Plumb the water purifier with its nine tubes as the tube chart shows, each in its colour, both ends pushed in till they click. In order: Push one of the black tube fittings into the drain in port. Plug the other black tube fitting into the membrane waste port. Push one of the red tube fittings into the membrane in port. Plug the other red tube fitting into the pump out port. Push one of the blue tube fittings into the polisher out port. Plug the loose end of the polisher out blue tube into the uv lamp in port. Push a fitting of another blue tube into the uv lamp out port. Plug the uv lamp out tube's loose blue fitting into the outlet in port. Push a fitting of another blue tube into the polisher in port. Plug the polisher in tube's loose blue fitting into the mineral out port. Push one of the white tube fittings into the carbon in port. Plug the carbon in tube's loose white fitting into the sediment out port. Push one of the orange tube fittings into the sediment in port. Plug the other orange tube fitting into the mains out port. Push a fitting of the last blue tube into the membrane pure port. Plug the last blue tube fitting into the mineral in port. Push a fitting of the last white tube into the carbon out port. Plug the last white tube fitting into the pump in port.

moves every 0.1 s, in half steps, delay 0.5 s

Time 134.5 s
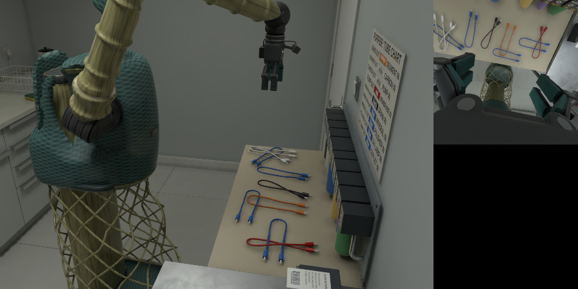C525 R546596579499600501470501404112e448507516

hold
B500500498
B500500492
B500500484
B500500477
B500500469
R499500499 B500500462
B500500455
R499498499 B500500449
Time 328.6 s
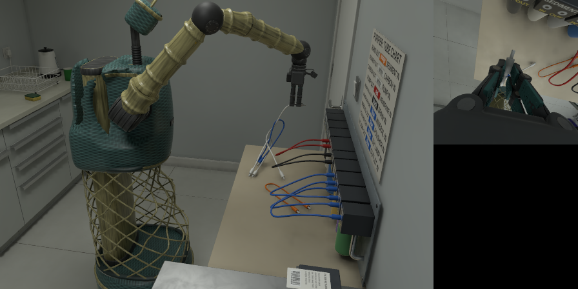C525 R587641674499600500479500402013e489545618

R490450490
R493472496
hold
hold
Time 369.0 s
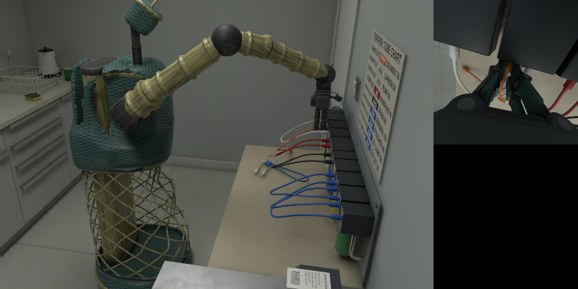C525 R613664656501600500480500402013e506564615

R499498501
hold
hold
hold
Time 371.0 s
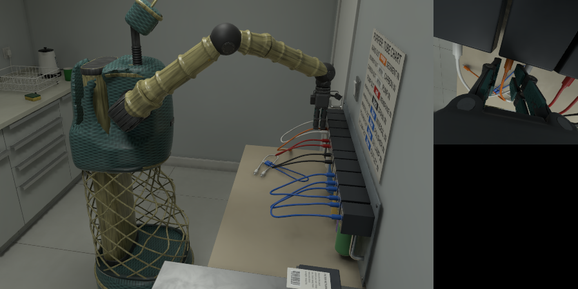C525 R612661656501600500480500402029e506563615

R464502591500456514500
R465512590498452513500
R468524584496450513500
R475544572493448513500
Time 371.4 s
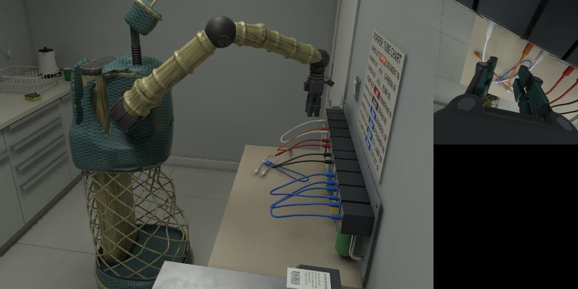C525 R604650668496600500499500400044e501557618

R484564561493448513500e535546544
R491578545493450513500e539556537
R495590530491452511500
R501596521491454508500
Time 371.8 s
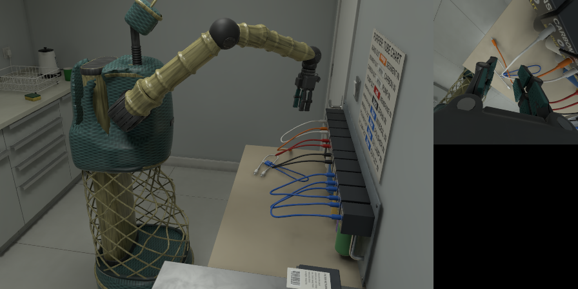C525 R596651688488599495535500406044e505560627

R503598517491456506500
R503596509491458506500e528554529
R501594501491462506500e525552523
R499578496494476503500e518538513
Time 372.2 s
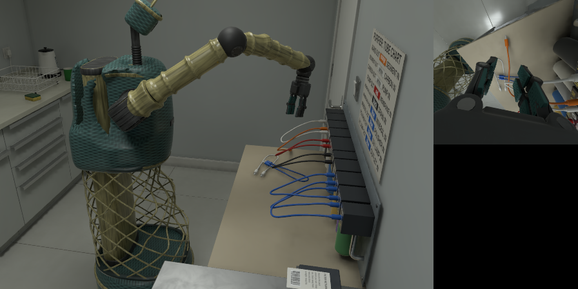C525 R593669700482597482571500430044e514572639

R496554493
R496526493
R497508497
hold
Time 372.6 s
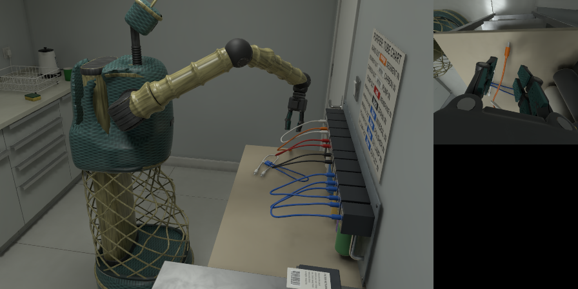C525 R593690702485594471590500456044e520585647

hold
R493518493504498499484
R489536486506496497500
R489540483506498497500
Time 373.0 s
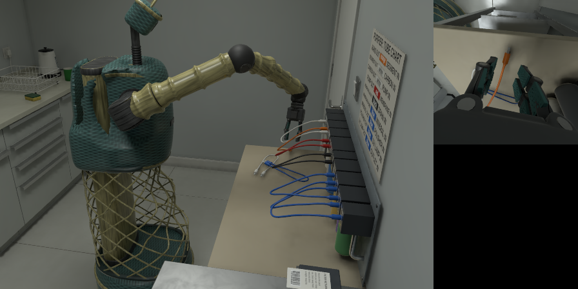C525 R593698701486594469591500459044e522588647

R492532486504498499500
R493526490
R496522493
R497520494e506512492
